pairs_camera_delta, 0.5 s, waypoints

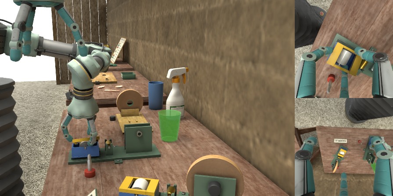R -216 -97 623, 0 97 23, 28 -22 94, 142, tips 0 -82 147, 71 41 147, -71 41 147. L -208 129 984, -9 90 42, 33 -38 87, 62, tips 0 40 147, 35 -20 147, -33 -16 146. Base. Camera 420, 0 -97 -23

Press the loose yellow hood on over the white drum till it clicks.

R: position x=+0 y=+0 z=+0 rotation rx=+0.1 ry=+0.0 rz=+0.0 | L: position x=+0 y=+1 z=+1 rotation rx=+0.0 ry=+0.0 rz=+0.1 grip=+8 thumb thumb_x=+0 thumb_y=+0 thumb_z=+0 index index_x=+0 index_y=+0 index_z=+0 middle middle_x=-6 middle_y=-13 middle_z=+3 | base forward=+0 left=+0 turn_left=+0.0
